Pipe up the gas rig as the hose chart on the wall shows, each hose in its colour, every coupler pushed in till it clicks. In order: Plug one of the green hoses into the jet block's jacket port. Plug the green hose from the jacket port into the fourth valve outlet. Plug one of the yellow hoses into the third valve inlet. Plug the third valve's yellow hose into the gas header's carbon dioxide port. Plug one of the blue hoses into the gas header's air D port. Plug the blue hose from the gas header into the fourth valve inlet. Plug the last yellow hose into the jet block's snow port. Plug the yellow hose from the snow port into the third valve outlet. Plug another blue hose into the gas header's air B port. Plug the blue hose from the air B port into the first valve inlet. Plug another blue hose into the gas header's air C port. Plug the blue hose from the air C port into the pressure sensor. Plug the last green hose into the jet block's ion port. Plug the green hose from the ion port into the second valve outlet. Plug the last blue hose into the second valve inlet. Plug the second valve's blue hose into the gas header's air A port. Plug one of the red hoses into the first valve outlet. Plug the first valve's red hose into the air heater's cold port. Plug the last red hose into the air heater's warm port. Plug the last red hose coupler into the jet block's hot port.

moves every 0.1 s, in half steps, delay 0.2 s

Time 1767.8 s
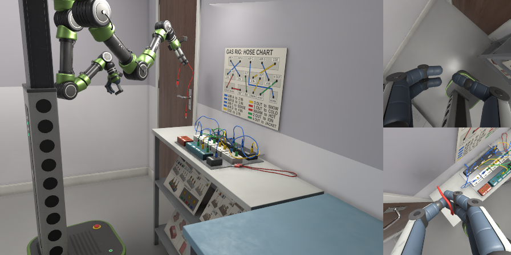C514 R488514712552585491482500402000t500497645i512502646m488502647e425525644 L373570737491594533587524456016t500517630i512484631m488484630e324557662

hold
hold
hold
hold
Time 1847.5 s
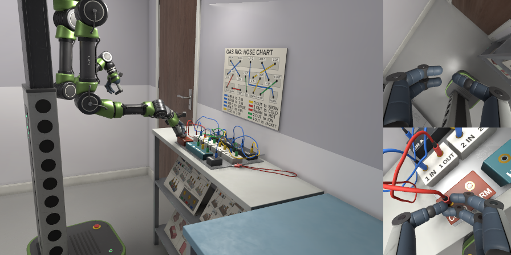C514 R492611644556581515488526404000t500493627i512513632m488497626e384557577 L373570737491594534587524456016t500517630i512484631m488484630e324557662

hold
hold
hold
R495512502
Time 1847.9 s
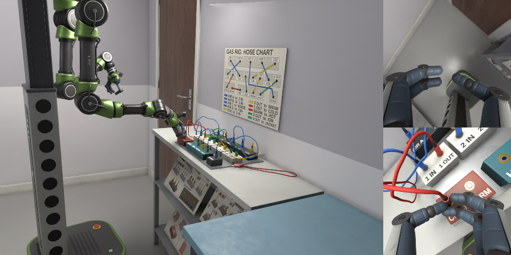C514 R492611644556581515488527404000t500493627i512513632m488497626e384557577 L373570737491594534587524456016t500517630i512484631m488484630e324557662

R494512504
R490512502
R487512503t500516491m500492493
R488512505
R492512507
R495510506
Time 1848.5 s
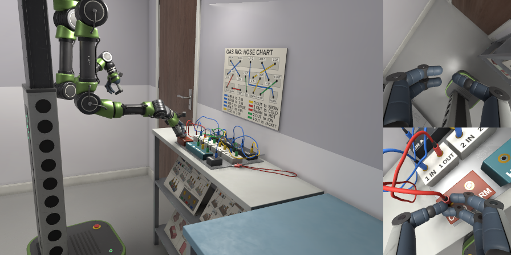C514 R492611644556581515488527404000t500493627i512513632m488497626e384557577 L373570737491594534587524456016t500517630i512484631m488484630e324557662

R496510503
hold
R496510500i500474478m500491492
R493510501
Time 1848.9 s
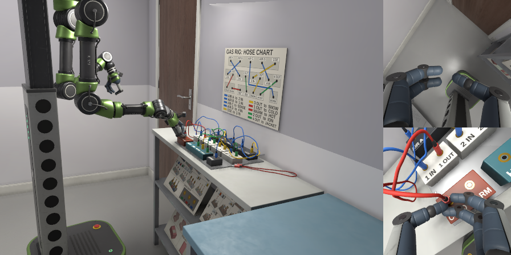C514 R492611644556582515488526404000t500493628i512513632m488497627e385557577 L373570736491594534587524456016t500517630i512484631m488484630e324557662

hold
R492510503
hold
hold
R496506500t500512493i500480486m500493494
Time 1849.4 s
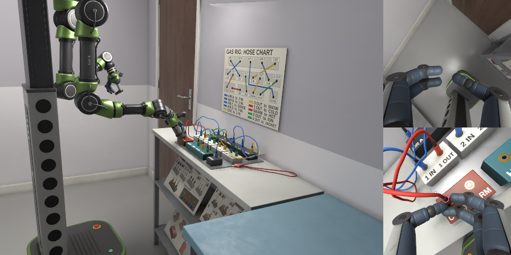C514 R492612644556582515488526404000t500493628i512513632m488497627e384557577 L373570737491594534587524456016t500517630i512484631m488484630e324557662

R498502495t500504498i500492496m500498498
R500500496t500499500i500501500m500501500
Rt500498500i500502500m500503500
R499500497t500497500i500504500m500504500
R497500496t500496500i500505500m500505500
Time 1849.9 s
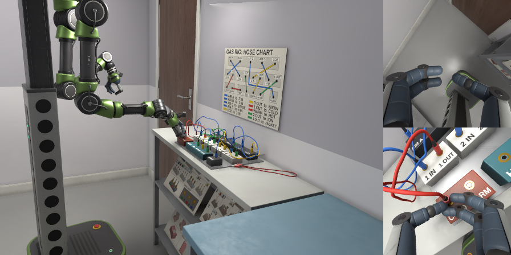C514 R492611644555582515488526404000t500492628i512513632m488498627e384557577 L373570737491594533587524456016t500517630i512484631m488484630e324557662

R492498494502500496500t500494501i500505499m500516502
R486496493503500495500t500494502i500501499m500520504
R480492490504500493500t500494502i500498499m500521505
R479488492505500491500t500497501m500518504
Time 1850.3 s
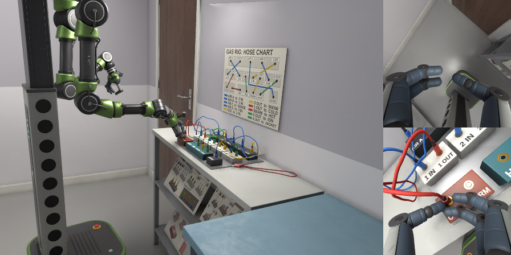C514 R491611644556582515488527404008t500487628i512518632m488505626e383557576 L373570737491594533587524456016t500517630i512484631m488484630e324557662

R483480494505500489500t500499500m500511503
R488476496505500489500
R495476497504500488500m500497501
R498484499503500490500m500492500
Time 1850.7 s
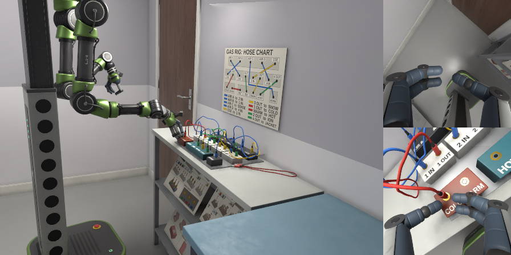C514 R488610643559579517489529405019t500483630i512516631m488523630e380557574 L373570737491594533587524456016t500517630i512484631m488484630e324557662

hold
Rm500494499
hold
hold
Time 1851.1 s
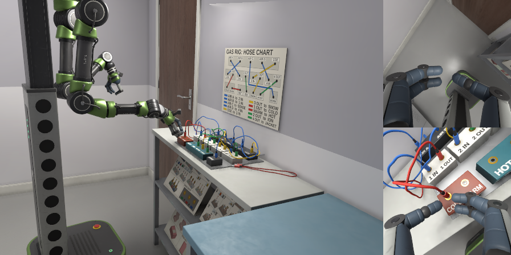C514 R488607642563576518490531405017t500483629i512516631m488518631e378556573 L373570737491594533587524456016t500517630i512484631m488484630e324557662

R512500506502500496500t500501500i500499500
R524502515503500495500
R526500515503500495500
hold
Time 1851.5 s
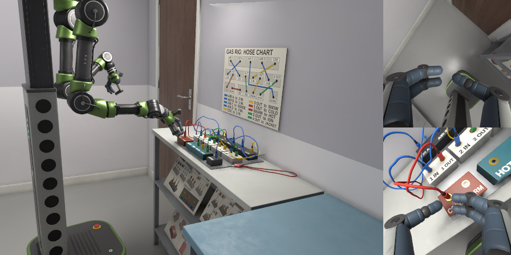C514 R490607643564574519491532406014t500484629i512515631m488516631e379557574 L373570737491594533587524456016t500517630i512484631m488484630e324557662

hold
R500500500501500498500
hold
hold
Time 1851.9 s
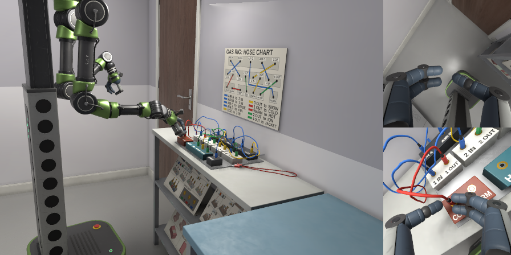C514 R492607645565573519491533406014t500484629i512515631m488516631e381557575 L373570737491594533587524456016t500517630i512484631m488484630e324557662

hold
hold
Rt500505500i500495500m500495500
hold
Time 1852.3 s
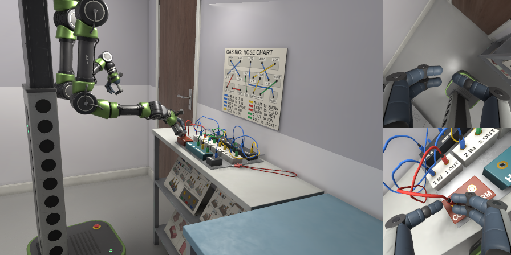C514 R492607645566573519491533406014t500484629i512515631m488516631e381557575 L373570737491594533587524456016t500517630i512484631m488484630e324557662

Rt500505500i500494500m500495500
Rt500505500i500494499m500495500
Rt500505500i500499499m500495500
Rt500499500m500495500
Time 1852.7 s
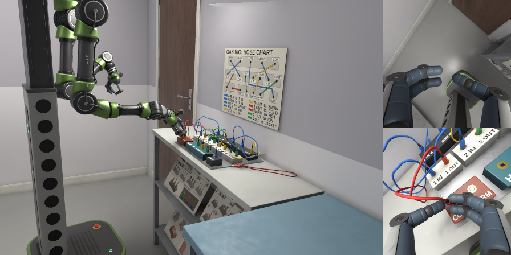C514 R492607645566573519491533406005t500489629i512511631m488511631e381557575 L373570737491594533587524456016t500517630i512484631m488484630e324557662

Rt500501500i500498499m500500499
Rt500507495i500491496m500496498
Rt500515489i500487493m500491494
Rt500512491i500490494m500492495
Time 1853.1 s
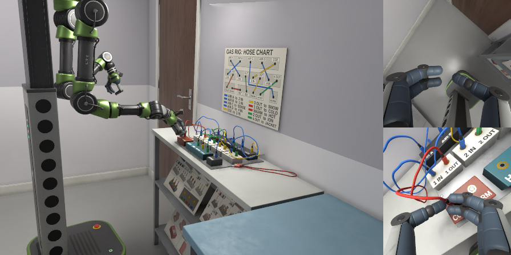C514 R492607645566573519491533406000t500491629i512509630m488507630e381557575 L373570737491594533587524456016t500517630i512484631m488484630e324557662

Rt500509494i500491495m500495497
Ri500490495
R499498497
Rt500509494m500496498
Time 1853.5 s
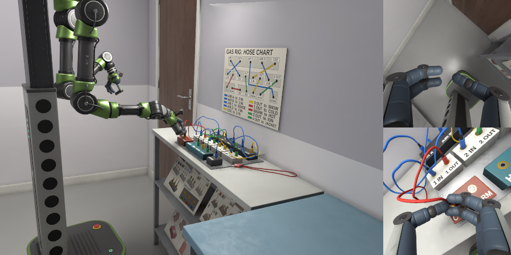C514 R492607645566573519491533406000t500495626i512508630m488502627e381557575 L373570737491594533587524456016t500517630i512484631m488484630e324557662

R499500497i500489494
R499504497t500510494
R499510497m500495497
R498512495t500512492i500487492m500494496
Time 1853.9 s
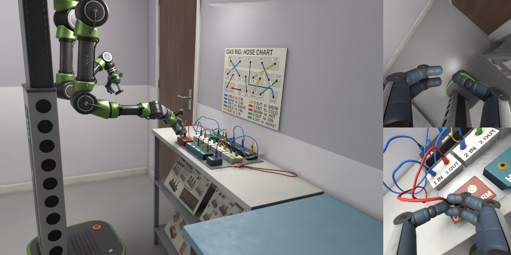C514 R492607645566573520491533406000t500495626i512508631m488502627e381557575 L373570737491594533587524456016t500517630i512484631m488484630e324557662

R498514495t500513490i500485491m500493495
Rt500515489i500484490m500492495
Rm500492495
Rt500515489
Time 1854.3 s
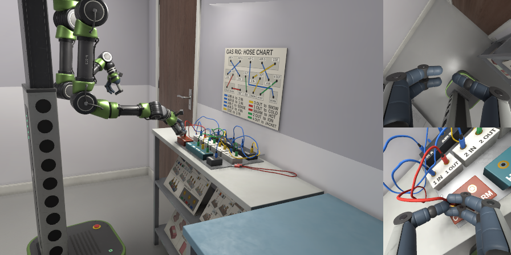C514 R492607645566573520492533406000t500495626i512508631m488501627e381557575 L373570737491594533587524456016t500517630i512484631m488484630e324557662

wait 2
R501514494
R501518494
R497518492
R496518491
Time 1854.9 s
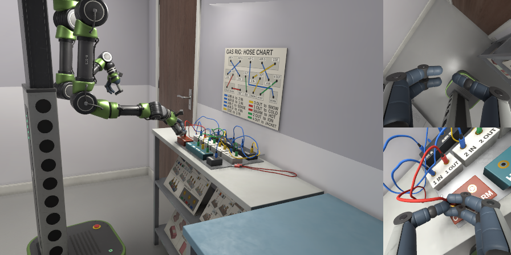C514 R492607645566573520492533406000t500495626i512508631m488500626e381557575 L373570737491594533587524456016t500517630i512484631m488484630e324557662

hold
R499516493
hold
hold
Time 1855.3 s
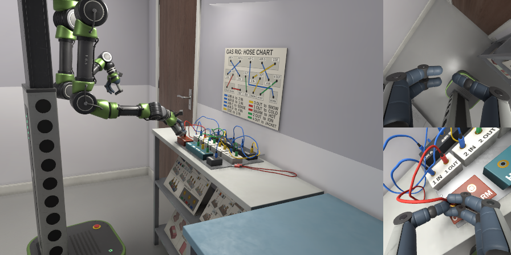C514 R492608645566572520492534406000t500495626i512508631m488500626e381557575 L373570737491594533587524456016t500517630i512484631m488484630e324557662

R501518494
R503518495
R499514493
R496512491
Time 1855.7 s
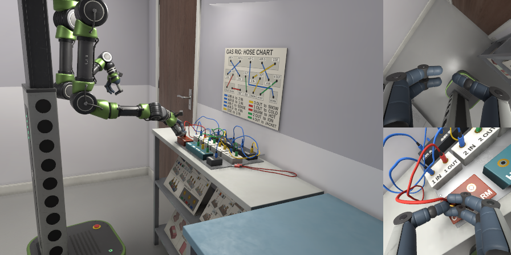C514 R492608645566573520492533406000t500495626i512508631m488500626e381557575 L373570737491594533587524456016t500517630i512484631m488484630e324557662

R498512490
R503512490
R504512493
R505512496
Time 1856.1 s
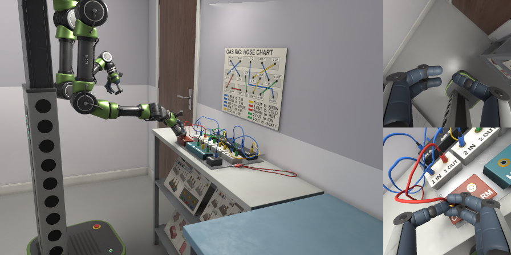C514 R492609645566573520492533406000t500495626i512508631m488500626e381557575 L373570737491594533587524456016t500517630i512484631m488484630e324557662

R502512496
R499512497
hold
R499512493
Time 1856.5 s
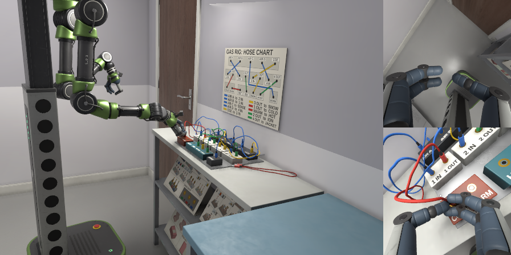C514 R492609645566573520492533406000t500495626i512508631m488500626e381557575 L373570737491594533587524456016t500517630i512484631m488484630e324557662

hold
hold
hold
hold
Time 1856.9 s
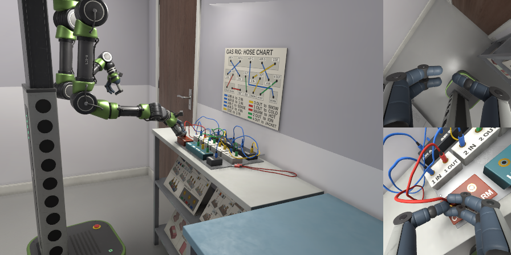C514 R492609645566573520492533406000t500495626i512508631m488500626e381557575 L373570737491594533587524456016t500517630i512484631m488484630e324557662

R500504496
R498498499t500509494i500489493m500498498
Rt500497500i500500497m500508502
R498496499t500489504i500507500m500515504
R494494495t500487504i500508500m500514504
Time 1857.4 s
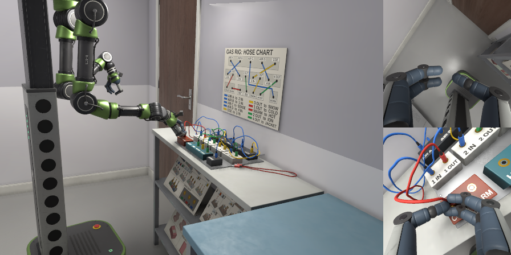C514 R492609645566573520491533406000t500495626i512508631m488501627e381557575 L373570737491594533587524456016t500517630i512484631m488484630e324557662

R484488492t500487504i500508501
R475480487t500494501i500504500
R471470483t500499500i500501500m500502500
R468456479
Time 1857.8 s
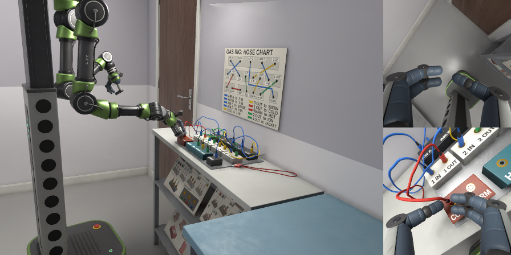C514 R491608644565573519491533406014t500484629i512515630m488514630e380557574 L373570737491594533586524456016t500517630i512484631m488484630e324557662

R470438480497498501500
R478412486487496509500
R490390493474492516500
R504376500467492526500
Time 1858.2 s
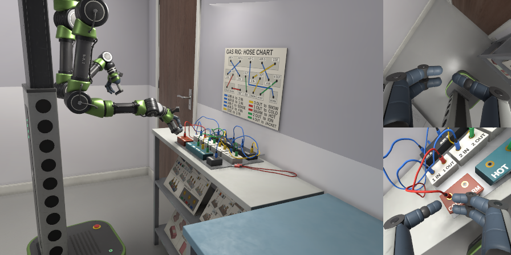C514 R487602642565573519492533406016t500482630i512516630m488516631e375556571 L373570737491594533587524456016t500517630i512484631m488484630e324557662

R514372503463494533500
R524372510468498540500
R529376517473500545500
R530394520479502541500
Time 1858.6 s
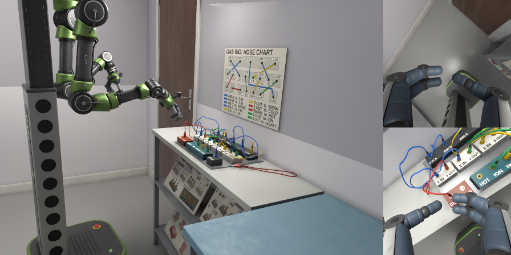C514 R486583641556582511494517402016t500482630i512516630m488516631e381557575 L373570737491594534587524456016t500517630i512484631m488484630e324557662

R526418520486502536500
R516450513493502523500
R508472506
hold
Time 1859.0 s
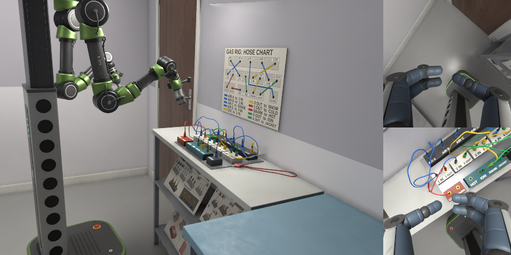C514 R490566644536593499491502400016t500482630i512516630m488516631e404557588 L373570737491594533587524456016t500517630i512484631m488484630e324557662

hold
R498498499
hold
hold
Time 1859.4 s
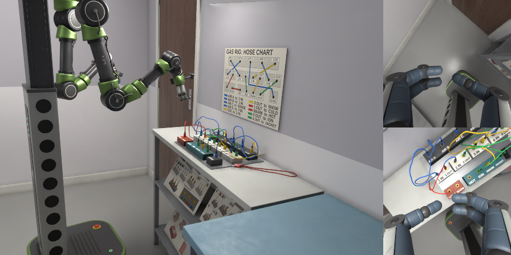C514 R491563645531595498490501400016t500482630i512516630m488516631e409555591 L373570737491594534587524456016t500517630i512484631m488484630e324557662

B500498500
B499493500
B499486501
B498477501
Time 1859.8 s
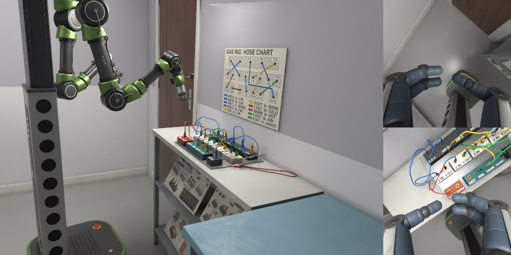C514 R491563645531595498490501400016t500482630i512516630m488516631e409555591 L373570737491594533587524456016t500517630i512484631m488484630e324557662

B498469501
B497462501
B496455502
B495449502
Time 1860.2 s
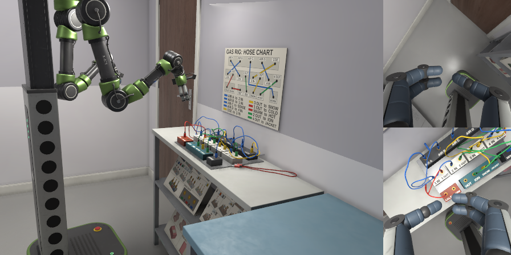C514 R495563638531595497491500400016t500482630i512516630m488516631e413555584 L377571730491594533587524456016t500517630i512484631m488484630e328557654

B495444502
B495439502
B495435502
B494432502
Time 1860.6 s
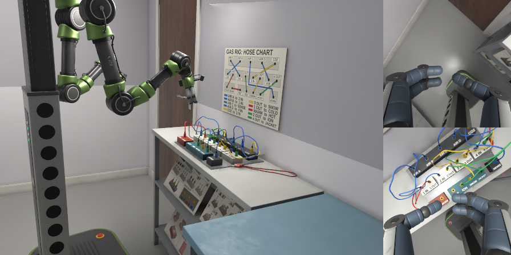C514 R505563620531595498491501400016t500482630i512516630m488516631e423555566 L386570711491594533587524457016t500517630i512484631m488484630e338557636

B494430502
B494428503
B494427503
B494428502
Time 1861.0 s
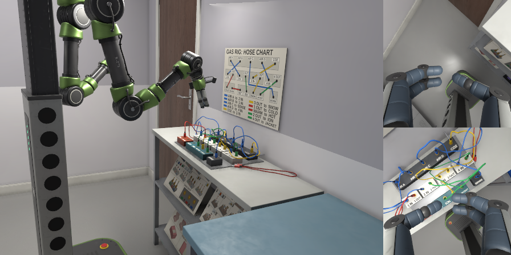C514 R520563593531595498492501400016t500482630i512516630m488516631e441555535 L401570684490594533587524457016t500517630i512484631m488484630e355557604

B494430502
B494432502
B494435503
B495439502
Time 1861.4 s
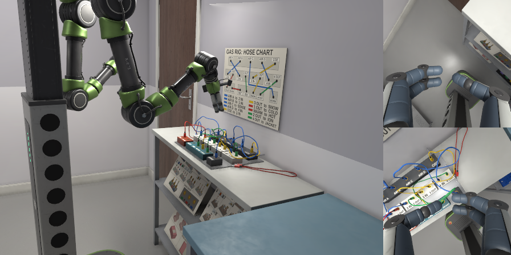C514 R533563571531595498493501400016t500482630i512516630m488516631e452555516 L413570660490594533587524458016t500517630i512484631m488484630e365557585

B496444502
B496449502
B496455502
B496462501
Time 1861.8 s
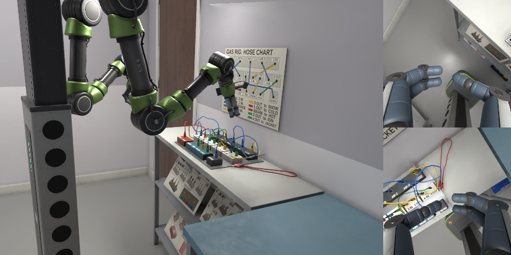C514 R546563549531595499493501400016t500482630i512516630m488516631e465555494 L425570638490594533588524458016t500517630i512484631m488484630e378557562

B497470501
B498477501
B499485500
B500493500
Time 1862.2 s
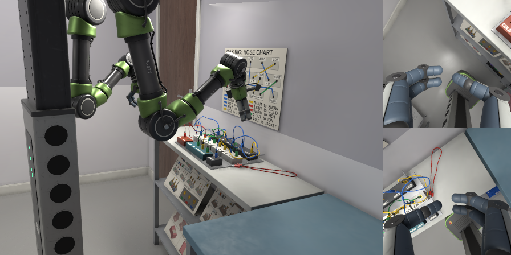C514 R554563534531595499494501400016t500482630i512516630m488516631e474555478 L433570622490594533588524459016t500517630i512484631m488484630e387557546

hold
hold
hold
hold
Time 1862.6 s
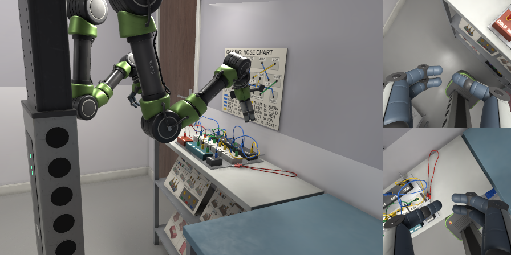C514 R556563532531595499494501400016t500482630i512516630m488516631e475555477 L435570620490594533588524459016t500517630i512484631m488484630e388557544

hold
hold
hold
hold
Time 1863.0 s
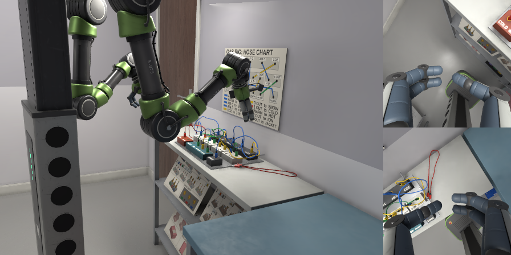C514 R555563533531595499494501400016t500482630i512516630m488516631e475555477 L434570621490594533588524459016t500517630i512484631m488484630e388557544

hold
Rt500499501i500501501m500501501
Rt500489510i500511510m500511510
Rt500469517i500531517m500531517
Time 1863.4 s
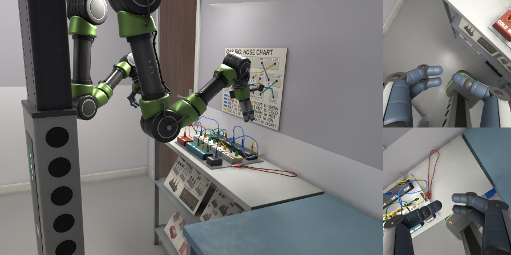C514 R556563533531595499494501400016t500482630i512516630m488516631e475555477 L435570621490594533588524459016t500517630i512484631m488484630e388557544

Rt500455516i500548515m500548515
Rt500455507i500546507m500546507
hold
Rt500485498i500514498m500514498
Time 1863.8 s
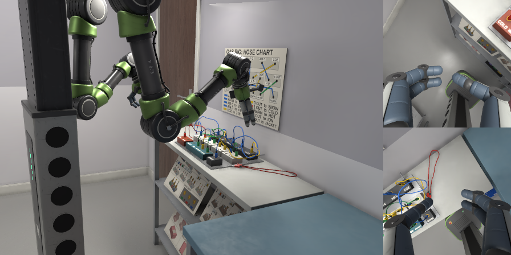C514 R555563533531595499494501400070t500456646i512543647m488543647e475555477 L434570621490594533588524459016t500517630i512484631m488484630e388557544

Rt500494498
Rt500498499i500502499m500502499
R510506503501502503500t500506499i500494499m500494499
R539526511502508505500t500512500i500488500m500488500
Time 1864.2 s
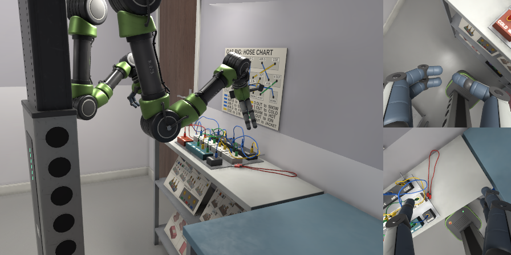C514 R555563533531595499494501400126t500426646i512573647m488573647e475555477 L434570621490594533588524459016t500517630i512484631m488484630e388557544

R569546519503512511500t500512500i500489500
R586562526502516514500t500512500i500489500m500489500
R588570529503516515500t500511500i500489500m500490500
R583576531503518515500t500511500i500489500m500490500
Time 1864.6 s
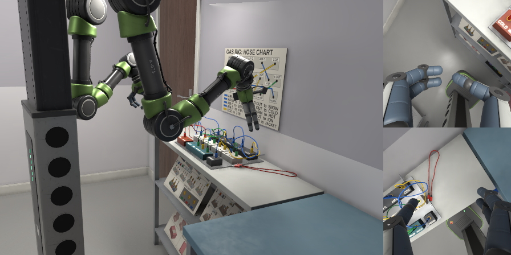C514 R560566534528596498490501400110t500436646i512563647m488563647e478555478 L434570621490594533588524459016t500517630i512484631m488484630e388557544

R575582529505518516500t500511500i500489500m500490500
R568588530505520516500t500511500i500489500m500490500
R561594529505520516500t500511500i500489500m500489500
R555598528505520516500t500511500i500489500m500489500
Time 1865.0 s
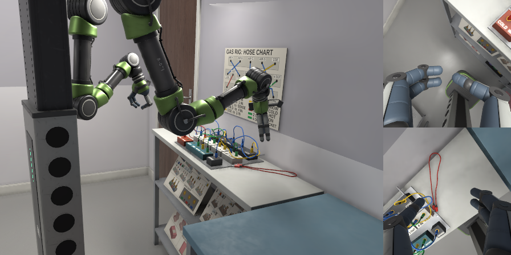C514 R574579539519598497481501402086t500448646i512551647m488552647e489551483 L435570621490594533588524459016t500517630i512484631m488484630e388557544

R546604528505520516500t500512500i500489500m500489500
R538606526505520516500t500512500i500488500m500488500
R527596523504516513500t500512500i500488500m500488500
R514564512503512508500t500513500i500487500m500487500
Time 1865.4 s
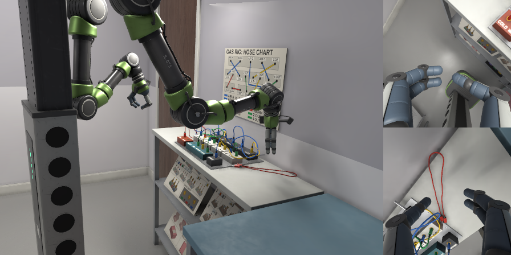C514 R584595544508600498469501405060t500462646i512538647m488539647e498546488 L434570621490594533588524459016t500517630i512484631m488484630e388557544

Rt500511500i500488500m500487500
R499508502t500506499i500494499m500494499
Rt500503499i500495499m500494499
Rt500506499i500496499m500496499
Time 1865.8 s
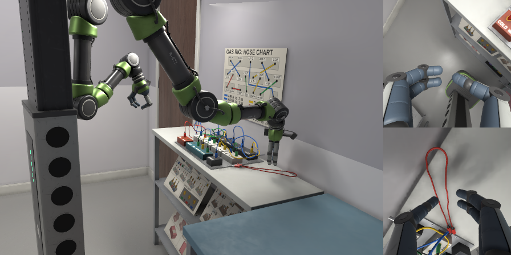C514 R587608547501600499462500407031t500476646i512524647m488525647e504542491 L435570621490594533588524459016t500517630i512484631m488484630e388557544

Rt500501500i500499500m500498500
Rt500505499i500496499m500496499
Rt500498500i500500501m500499500
hold
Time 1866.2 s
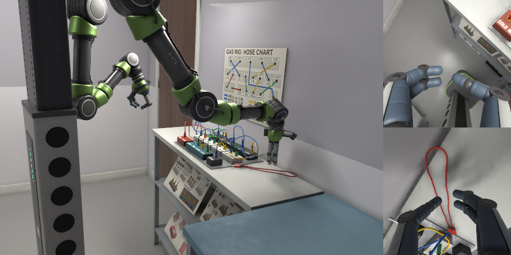C514 R587608547502600499462500408020t500482645i512519646m488519646e504542491 L434570621490594533588524459016t500517630i512484631m488484630e388557544

Rt500497501i500501501m500501501
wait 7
R497512496
R498526495
R496538494
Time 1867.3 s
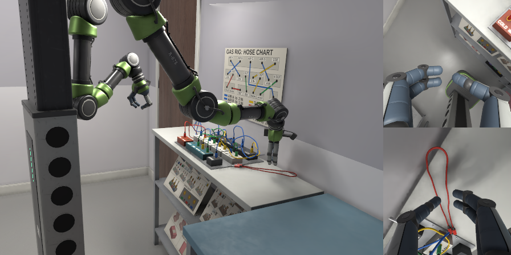C514 R587608547502600499462500408022t500480646i512519647m488519647e504542491 L434570621490594533588524459016t500517630i512484631m488484630e388557544

R498542495
R497542496
R497540496
R496528498
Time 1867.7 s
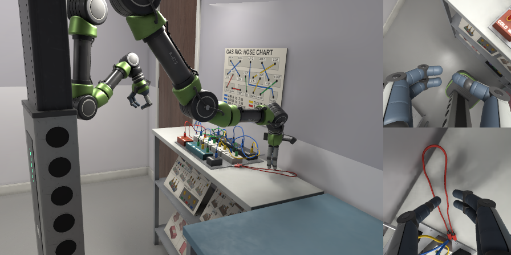C514 R587614547502600499462500408022t500480646i512519647m488519647e505541491 L435570621490594533588524459016t500517630i512484631m488484630e388557544

hold
hold
hold
hold
